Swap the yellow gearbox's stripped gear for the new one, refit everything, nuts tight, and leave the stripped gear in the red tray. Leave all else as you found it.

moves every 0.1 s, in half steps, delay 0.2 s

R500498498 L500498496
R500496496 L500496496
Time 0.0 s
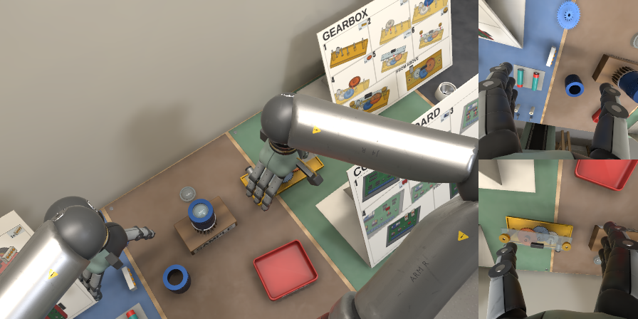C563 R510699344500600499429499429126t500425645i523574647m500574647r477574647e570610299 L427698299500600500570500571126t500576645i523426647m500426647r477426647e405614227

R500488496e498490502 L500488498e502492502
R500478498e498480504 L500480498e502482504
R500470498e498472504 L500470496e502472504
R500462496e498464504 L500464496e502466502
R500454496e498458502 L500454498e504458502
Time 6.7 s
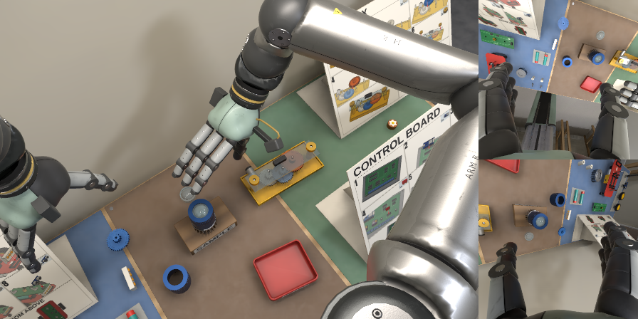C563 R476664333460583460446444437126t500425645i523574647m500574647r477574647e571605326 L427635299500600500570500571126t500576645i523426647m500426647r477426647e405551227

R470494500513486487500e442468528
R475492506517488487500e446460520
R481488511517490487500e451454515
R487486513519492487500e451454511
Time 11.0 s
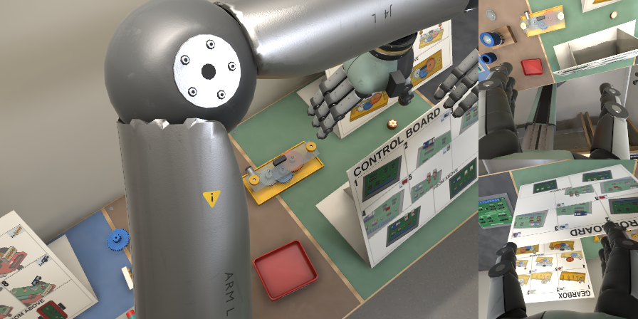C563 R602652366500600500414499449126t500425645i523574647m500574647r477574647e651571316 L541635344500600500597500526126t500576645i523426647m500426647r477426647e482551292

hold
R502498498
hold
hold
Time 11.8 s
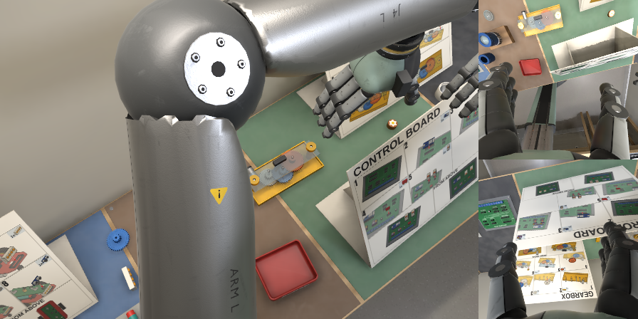C563 R603652365500600500414500449126t500425645i523574647m500574647r477574647e654571314 L541635344500600500597500526126t500576645i523426647m500426647r477426647e485551293

R490502501t500502500i500498500m500498500r500497500 L494508498t500497500i500503500m500503500r500503500
R477508506t500506500i500494500m500494500r500494500e477488512 L488522499500498500500t500494500i500506500m500506500r500506500
R455514515t500509500i500491500m500491500r500491500e458480523 L474544500500494500500t500491500i500509500m500509500r500509500
R434520521t500511500i500489500m500489500r500490500e443486536 L460562503500492500500t500489500i500510500m500510500r500510500
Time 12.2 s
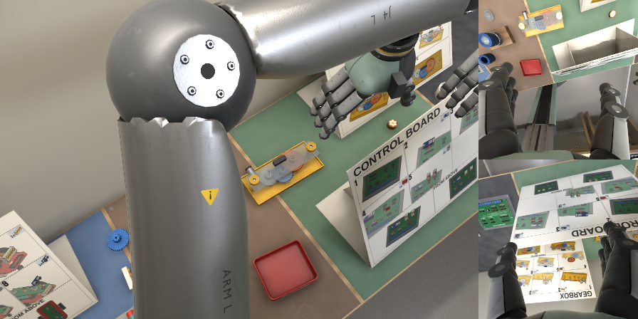C563 R601652366500600500414500449126t500425645i523573647m500573647r477573647e653571315 L540636344500600500597500526126t500575645i523427647m500427647r477427647e485551293

R416530526t500510500i500489500m500489500r500489500 L450580504500492500500t500490500i500511500m500511500r500511500
R406536531t500508500i500489500m500489500r500489500 L444594504500490498500t500492500i500511500m500511500r500511500
R404544529t500506499i500489499m500489499r500489499 L444598504500490498500t500494500i500511500m500511500r500511500
R406552523t500506499i500489499m500489499r500489499 L443598506500490500500t500494500i500511500m500511500r500511500
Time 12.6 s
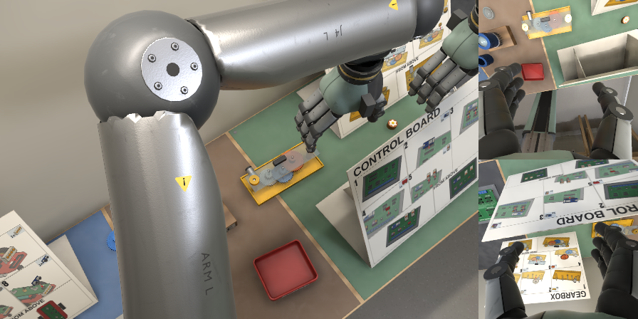C563 R586658371500600500414500449105t500437646i523560647m500560647r477560647e642568322 L532652345500600500595500531105t500563645i523440647m500440647r477440647e478558297

R415560514t500506500i500489500m500489500r500489500 L446596504502490500500t500494500i500511500m500511500r500511500
R419564510t500508499i500489500m500489500r500489500 L446594504502490500500t500493500i500511500m500511500r500511500
R423568505t500509499i500489500m500489500r500488500 L444594504500490500500t500492499i500511500m500511500r500511500
R428570501t500510500i500488500m500488500r500488500 L443596506500490500500t500491499i500512500m500512500r500512500
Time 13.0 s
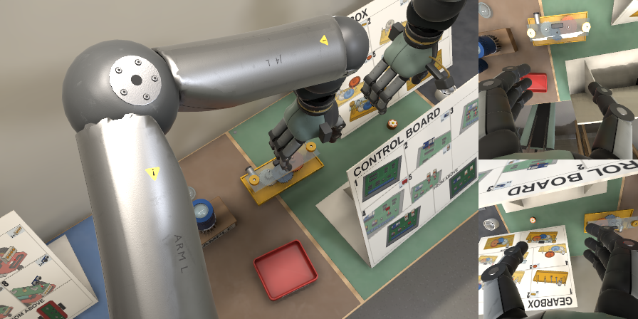C563 R568669376501600499414500449088t500443645i523548646m500548646r477548646e624573332 L521671347500600500593500538088t500557646i523451647m500451647r477451647e468570302

R436570499t500510500i500488500m500488500r500488500 L445594506502490500500t500490500i500512500m500512500r500512500
R442568496t500510500i500488500m500488500r500488500 L448588504502490500500t500490500i500512500m500512500r500512500
R446568494t500510500i500489500m500489500r500489500 L454580503502492500500t500490500i500512500m500512500r500512500
R444568494t500510500i500495500m500495500r500495500 L458568503502494500500t500490500i500506500m500506500r500506500e492542505
